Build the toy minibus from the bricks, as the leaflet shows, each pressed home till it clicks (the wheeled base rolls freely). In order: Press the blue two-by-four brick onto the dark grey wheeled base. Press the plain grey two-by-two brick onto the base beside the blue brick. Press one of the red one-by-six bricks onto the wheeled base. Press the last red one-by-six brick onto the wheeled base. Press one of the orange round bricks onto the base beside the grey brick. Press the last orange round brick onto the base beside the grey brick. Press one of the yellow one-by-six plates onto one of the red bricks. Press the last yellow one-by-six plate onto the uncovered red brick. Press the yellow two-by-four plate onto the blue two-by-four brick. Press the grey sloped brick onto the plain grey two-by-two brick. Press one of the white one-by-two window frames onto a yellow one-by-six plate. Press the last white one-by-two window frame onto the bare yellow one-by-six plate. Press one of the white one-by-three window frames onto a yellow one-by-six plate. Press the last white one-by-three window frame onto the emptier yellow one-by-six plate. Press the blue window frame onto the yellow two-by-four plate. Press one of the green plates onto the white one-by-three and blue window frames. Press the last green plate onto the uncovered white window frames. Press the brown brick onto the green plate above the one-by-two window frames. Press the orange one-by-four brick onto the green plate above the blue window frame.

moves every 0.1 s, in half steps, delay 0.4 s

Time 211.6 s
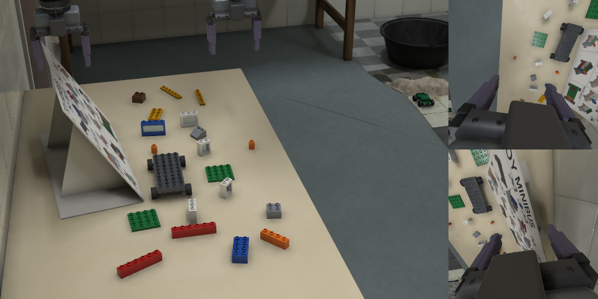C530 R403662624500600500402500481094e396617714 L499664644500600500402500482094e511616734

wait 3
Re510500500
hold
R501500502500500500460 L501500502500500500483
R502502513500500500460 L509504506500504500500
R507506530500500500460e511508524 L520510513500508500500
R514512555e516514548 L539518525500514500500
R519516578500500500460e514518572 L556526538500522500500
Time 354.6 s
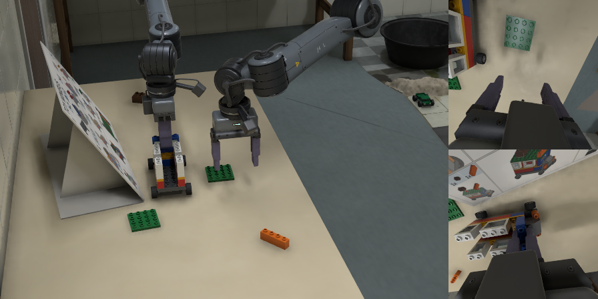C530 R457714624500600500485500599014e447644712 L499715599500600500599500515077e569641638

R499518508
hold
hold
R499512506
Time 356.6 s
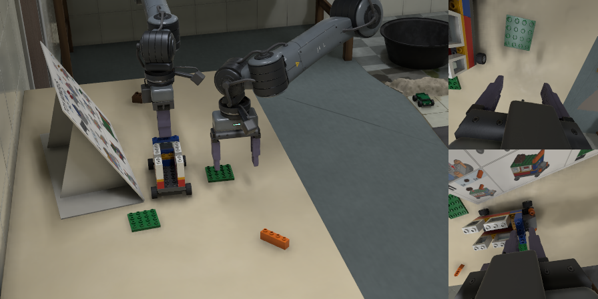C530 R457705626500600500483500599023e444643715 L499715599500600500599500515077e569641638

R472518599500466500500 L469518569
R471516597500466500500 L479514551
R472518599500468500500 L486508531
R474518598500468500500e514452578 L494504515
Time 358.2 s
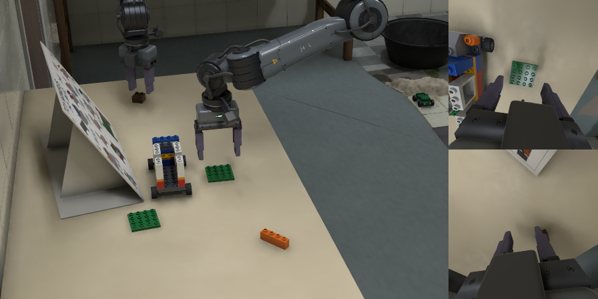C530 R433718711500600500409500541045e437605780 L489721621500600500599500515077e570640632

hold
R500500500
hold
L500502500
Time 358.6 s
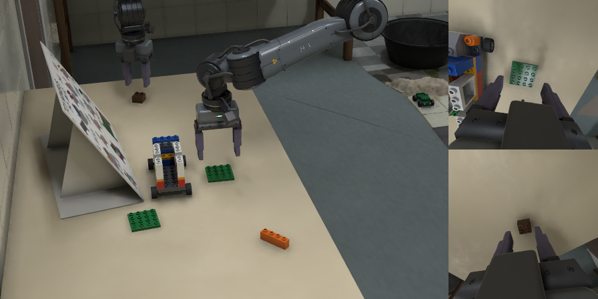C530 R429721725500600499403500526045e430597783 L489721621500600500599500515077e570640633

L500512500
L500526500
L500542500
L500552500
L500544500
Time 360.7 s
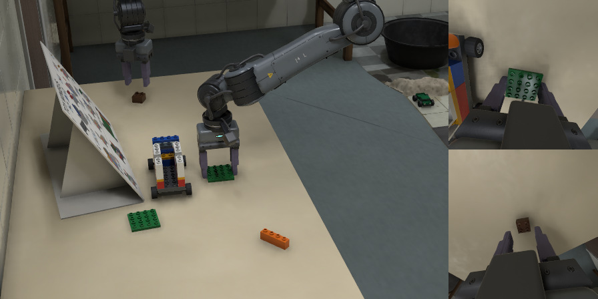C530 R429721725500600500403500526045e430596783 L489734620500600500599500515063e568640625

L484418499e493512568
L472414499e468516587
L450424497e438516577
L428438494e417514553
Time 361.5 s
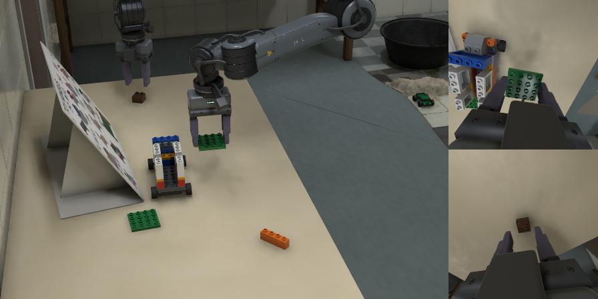C530 R429721725500600500403500526045e430596783 L483710620500600500599500515063e563642643

L459516499
L484522499
L500516500
hold
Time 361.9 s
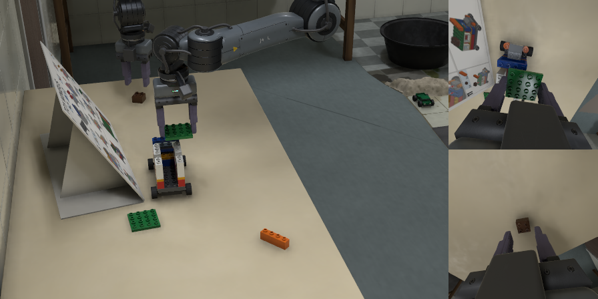C530 R429721725500600500403500526045e430596783 L464703618501600500599499515063e544644643

hold
L501504502
L501508502500502500500
L500510500
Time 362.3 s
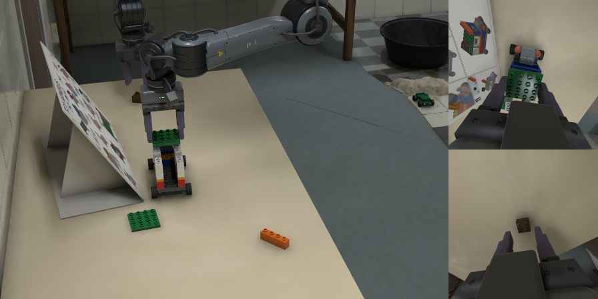C530 R429721725500600500403500526045e430596783 L458707618500600500599500515063e541643637

hold
L499502498
L497502500
L500502500
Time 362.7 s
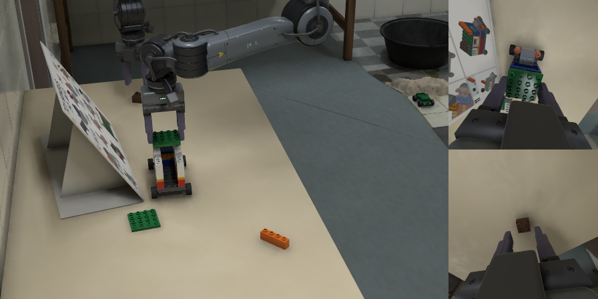C530 R429721725500600500403500526045e430596783 L458708618500600500599500514063e541643636

L504502502
L503502500
hold
L500504500
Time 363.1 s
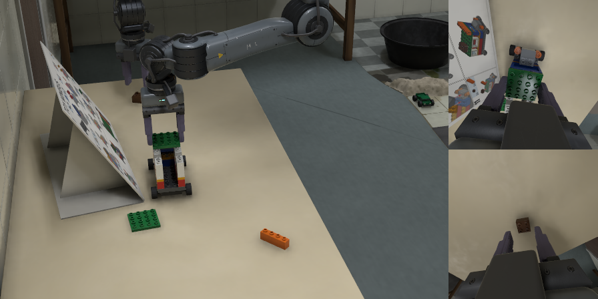C530 R429721725500600500403500526045e430596783 L458709618500600500599500514063e541643636

L501508502
L504514502
L508522504502500499500
L509530506499500498500
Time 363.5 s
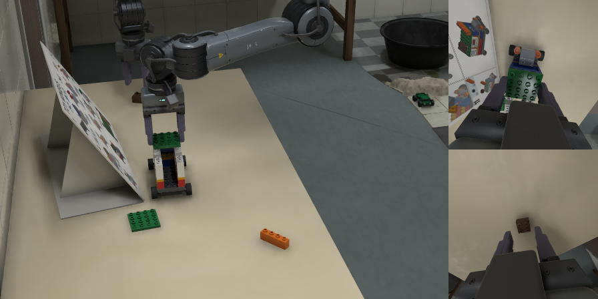C530 R429721725500600500403500526045e430596783 L458709618500600500599500514063e541643636

L513536508
L514528505503500498500
L512528506508500497500
R502500503 L513528508506500498500
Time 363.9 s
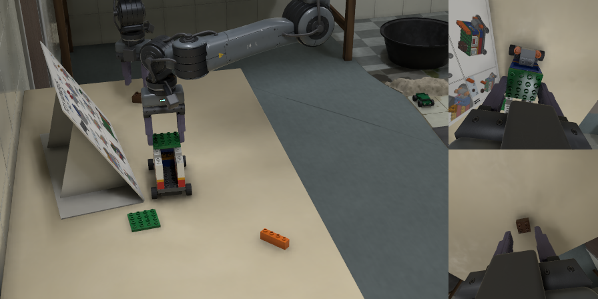C530 R429721725500600500403500526045e430596783 L458709618500600499599500514063e541643635

L513528508502500496500
hold
L513528508
hold
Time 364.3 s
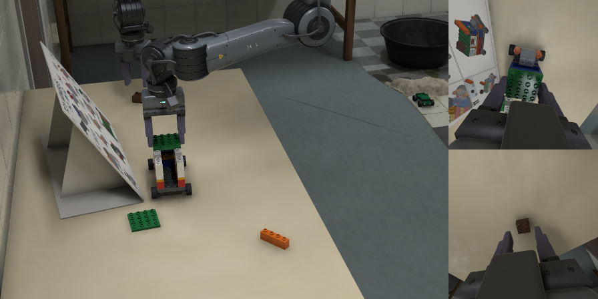C530 R429721725500600500403500526045e430596783 L458710618500600500599500514063e542643635

hold
L508516504500500497500
L501504502500500500510
L501502502500500500509
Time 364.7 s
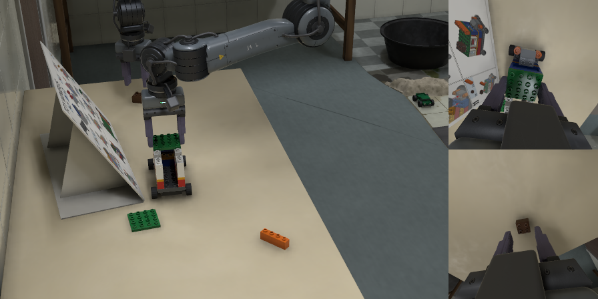C530 R429721725500600500403500526045e430597783 L458710618500600500599500514063e542643635

hold
hold
L499498498
L499486498
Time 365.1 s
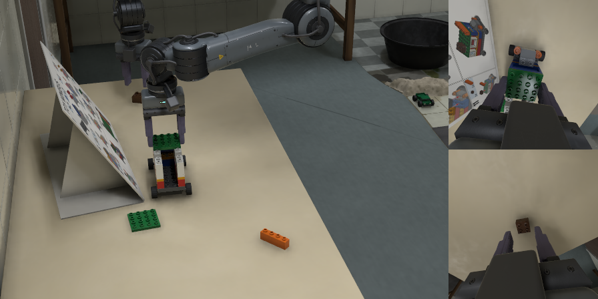C530 R429721725500600500403500526045e430597783 L458710618500600500599500514063e542644635

L497472492500500500506
L490466467500496500500
L486468438500494500500
L479482413499494498500
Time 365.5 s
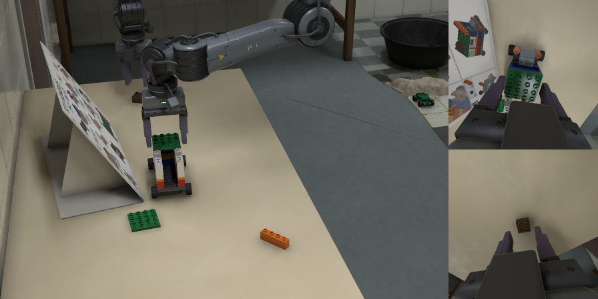C530 R429721725500600500403500526045e430596783 L458710618500600500599500514072e542643635

L475496401499492498500
L475500394500492500500
L476504395500492500500
L475520401498490501500
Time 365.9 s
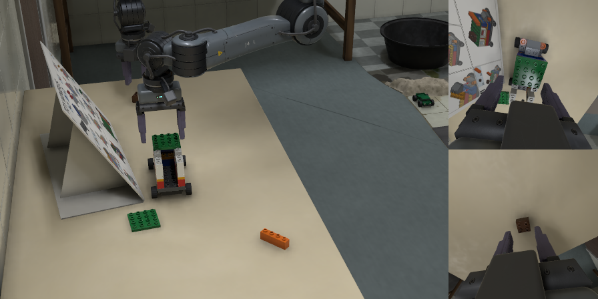C530 R429721725500600500403500526045e430596783 L456703611500600500599500517078e537643638

L477538410498490501500
L486560435
L491574462
L498564484
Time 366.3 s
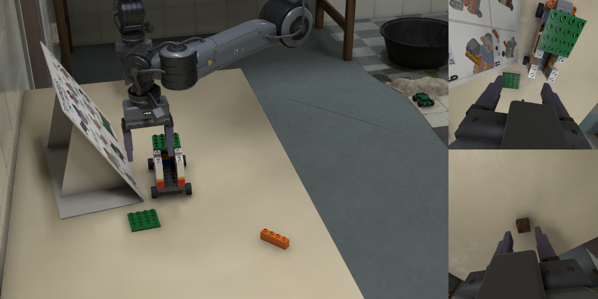C530 R429721725500600500403500526045e430596783 L451703589501600500597499522078e527640626

L501542494
L503520500
hold
hold
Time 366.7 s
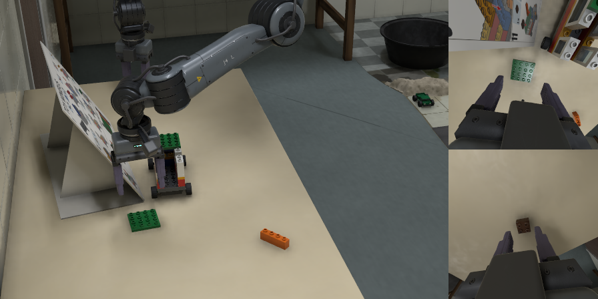C530 R429721725500600500403500526045e430596783 L447715574500600500596499527078e521633610

hold
L500512500
L498528501
L498542501
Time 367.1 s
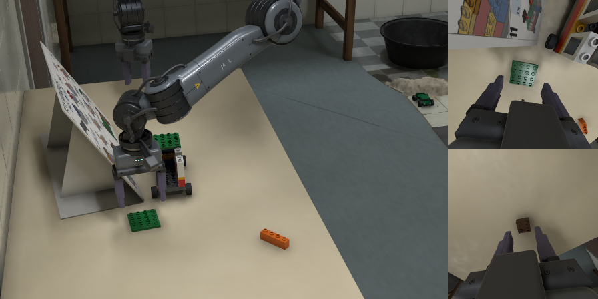C530 R429721725500600500403500526045e430596783 L447721573500600500596500527078e520632608

L498550501
L500546500
L500532500
L502516499
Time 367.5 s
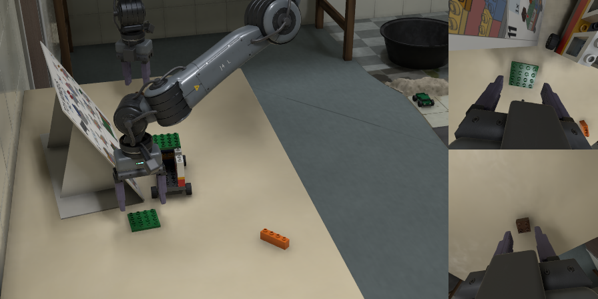C530 R429721725500600500403500526045e430596783 L447724573500600500596500526078e519631607

L500504500
hold
L500500500500500500473
hold
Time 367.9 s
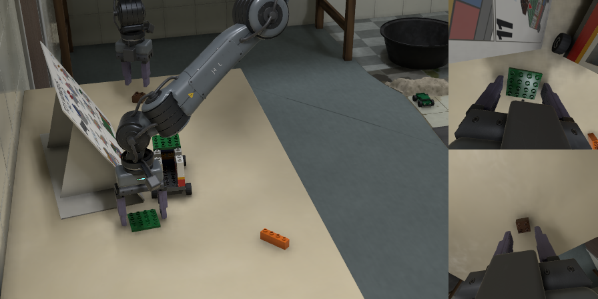C530 R429721725500600500403500526045e430596783 L447733573500600500596500527078e513628606

hold
hold
hold
hold
hold
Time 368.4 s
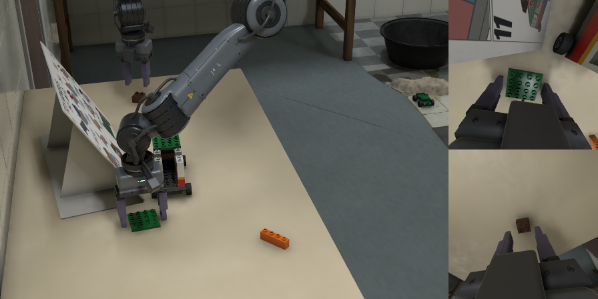C530 R429721725500600500403500526045e430596783 L447734573500600500596500527078e512627606

hold
R500510500 L498490501
R500524500 L498474501
R500538500 L500452500
R501546502 L500430500
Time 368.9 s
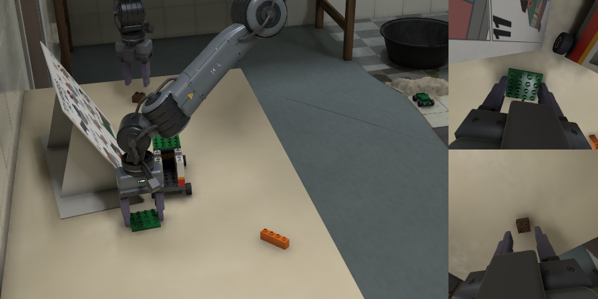C530 R429721725500600500403500526045e430596783 L447734573500600500596500527063e512627606

R500540500 L504414505e537526525
R500528500500500500473 L505408514e527528539
R498514501 L517420535502504499500
L528436557502506499500
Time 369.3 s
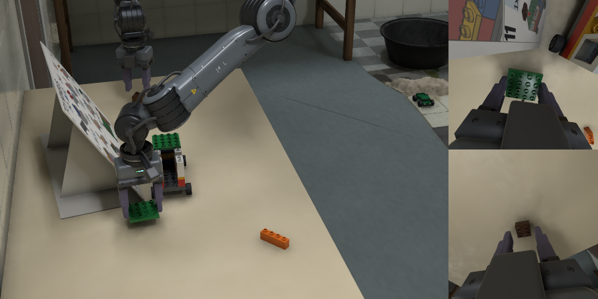C530 R429727725500600500403500526045e431600782 L447726573500600500596500527063e517630606

R501500502 L537466575502508499500
L540490585500512500500
L537502582500512500500
L533506573502508499500
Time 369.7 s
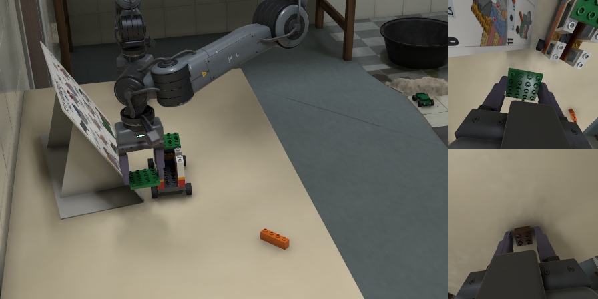C530 R429732725500600500403500526045e432605779 L450707579500600500597500525063e524636614

L521506552502506499500
L513504530
L505502514500502500500
L501500504
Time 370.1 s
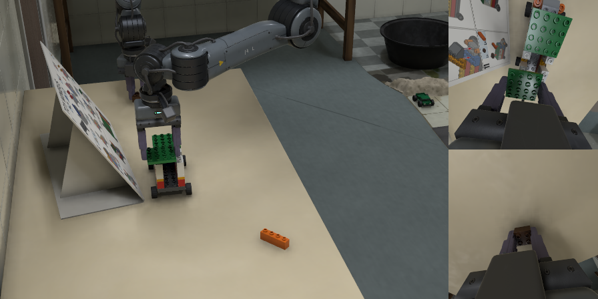C530 R429732725500600500403500526030e432605779 L458705596499600500599501517063e533642630

hold
L500500500
hold
L500506500
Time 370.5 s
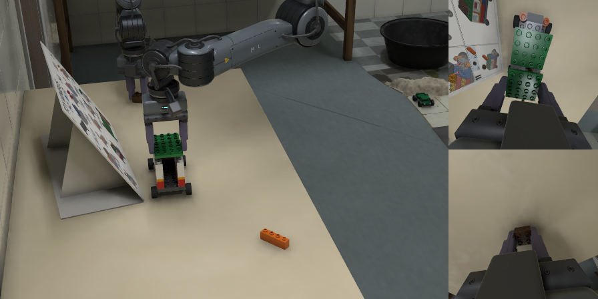C530 R429732725500600500403500526030e432605779 L461705602500600500599500515063e538643634

L500510500
L501512502
L500512503
L500510503
hold
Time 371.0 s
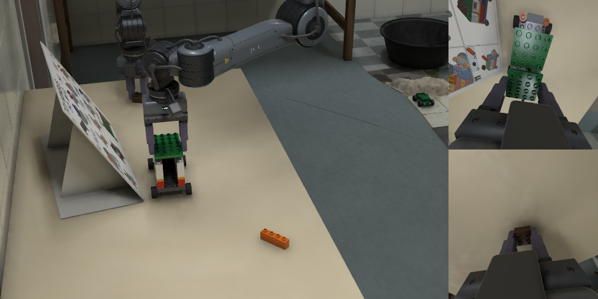C530 R429732725500600500403500526030e432605779 L461706602500600500599500515063e538643634

L500502503
L498502501
hold
L499502498
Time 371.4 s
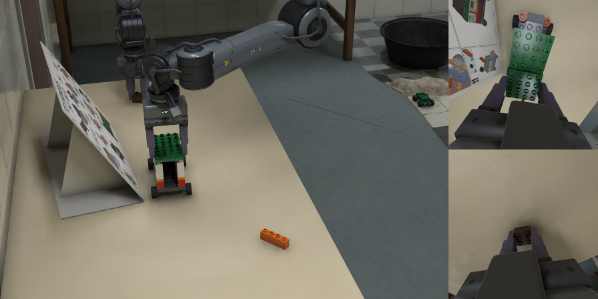C530 R429732725500600500403500526030e432605779 L461708603500600500599500515063e539643632

L500502500
L503500500
hold
L500500500
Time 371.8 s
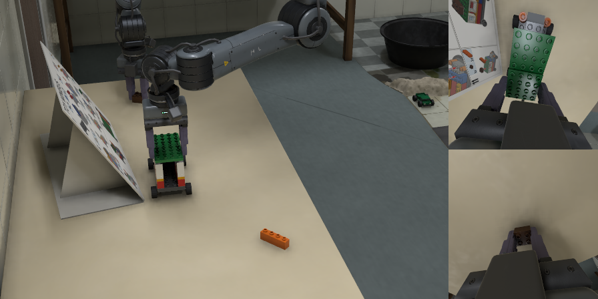C530 R429732725500600500403500526030e432605779 L460709603500600500599500515063e539643632

L500504500
L501508502502502499500
L504514502
L506520505
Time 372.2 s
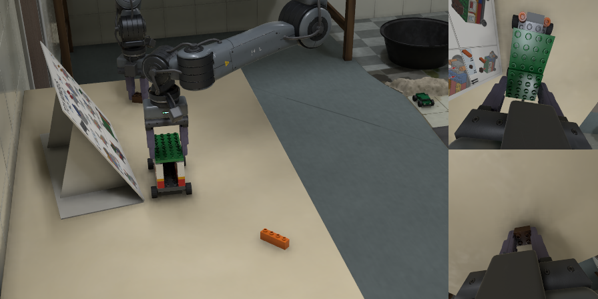C530 R429732725500600500403500526030e432605779 L461709603500600500599500515063e539643632

L509528508499500498500
L512530509498500497500
L512530509502500496500
L512530509508500497500
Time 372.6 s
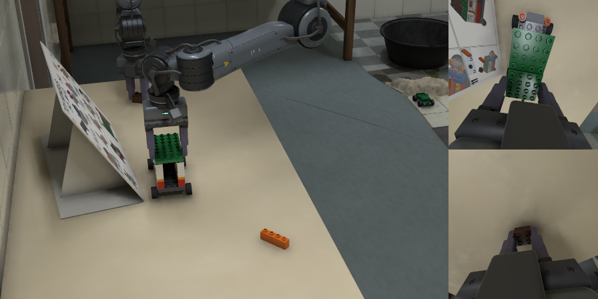C530 R429732725500600500403500526030e432605779 L461709602500600500599500515063e539643631

L513530510506500498500
L513530510500500497500
hold
hold
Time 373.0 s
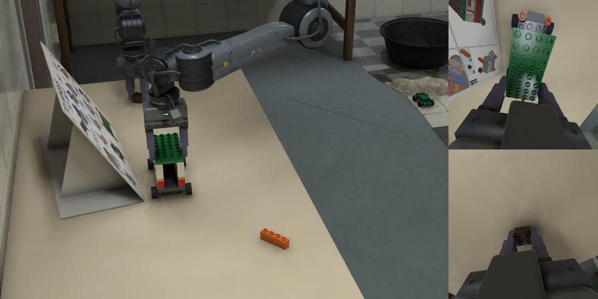C530 R429732725500600500403500526030e432605779 L461710602500600500599500515063e540643630

hold
hold
hold
L508516507502502499500
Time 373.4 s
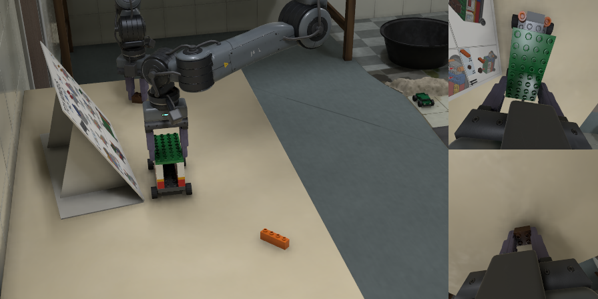C530 R429732725500600500403500526030e432605779 L461710602500600500599500515063e539643631

L502504503502502499510
L501502502500500500509
L502502499500500500500
L500502500
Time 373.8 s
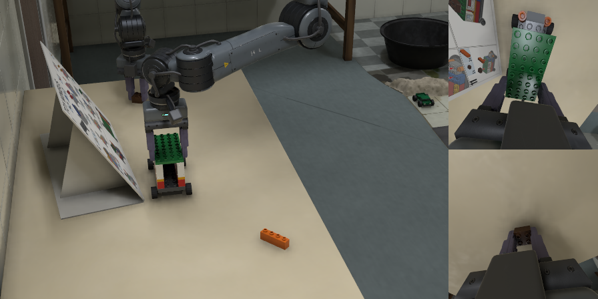C530 R429732725500600500403500526030e432605779 L461710602500600500599500515063e540643631

R500498500 L498498501
R500488500 L500486500
R502472499 L502476496
R503450488 L512470486500494500500
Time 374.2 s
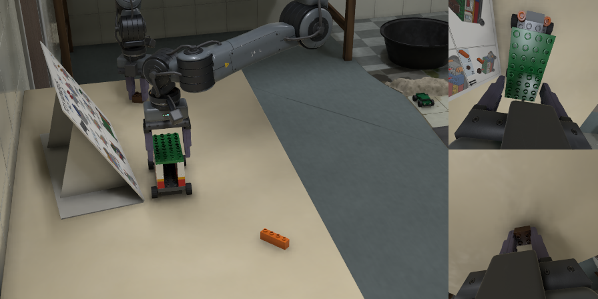C530 R429732725500600500403500526030e432605779 L461710603500600500599500515073e540643631

R506438468500504500500 L529472473500488500500
R515452444500514500500 L552490453500482500500
R522472420500524500500 L567508439500476500500
R526482402500530500500 L577516432499472498500
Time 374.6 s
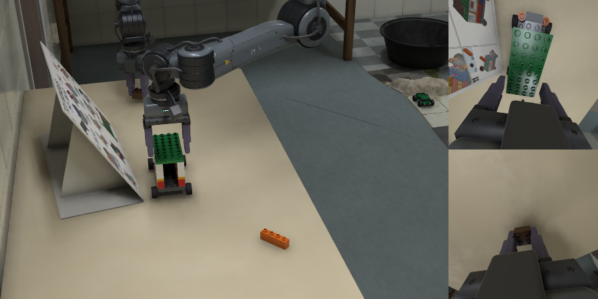C530 R429727725500600500403500526030e431602781 L461706602500600500599500515072e539643633

R526482398500530500500 L575516433500470500460
R526482398500528500500 L575516433500472500460
R527482397500528500500 L575516433500472500460
R527482397500528500500 L574516432499472498460
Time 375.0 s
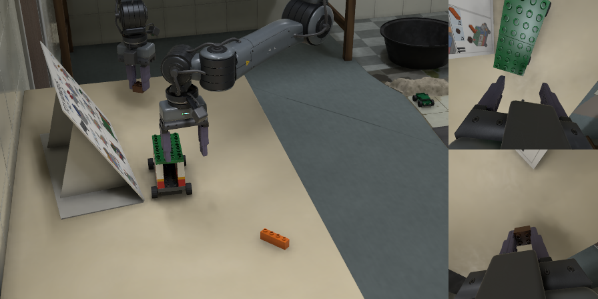C530 R433718711500600500408500538030e435603781 L473705591500600500595500530072e541644638

R526482398500526500500 L574516432499472498500
R526482398500528500500 L574516432500472500500
R526482398500528500500 L575516433500472500500
R526482398500528500500 L575516433500474500500
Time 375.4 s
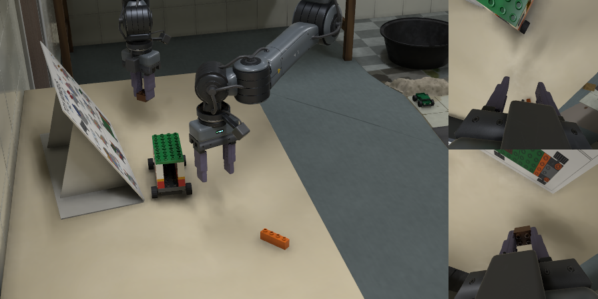C530 R439713685500600500420500560030e446621767 L492709575500600500585500553041e548644636

R526482398500528500500 L570518437500474500500
R527482397500528500500 L557524447499478498500
R527480397499526498500 L541530464499484498500
R527480399499526498500 L521530482498492501500
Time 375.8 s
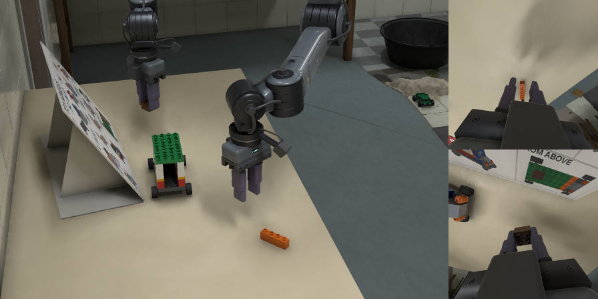C530 R444710666500600500432500574030e445630755 L506712562500600501574500568030e550643632

R527482399500528500500 L507526492
R526482398500528500500 L502516499
R526480398500528500500
R527480399500528500500
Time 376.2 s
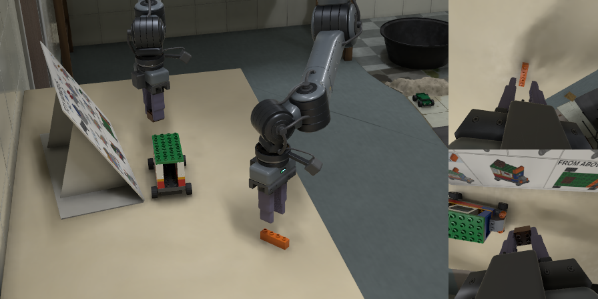C530 R450705643500600500449500586030e443640735 L517718551500600500563500578030e555642624

R525482401498528501500
R522494413498524501500
R517506432500518500500
R511520464499510498500
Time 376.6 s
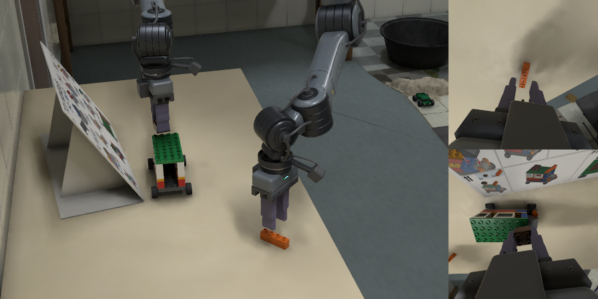C530 R456701620500600501469499595030e444644712 L518721551500600500563500578030e557641623

R503526488
R500518503
hold
hold
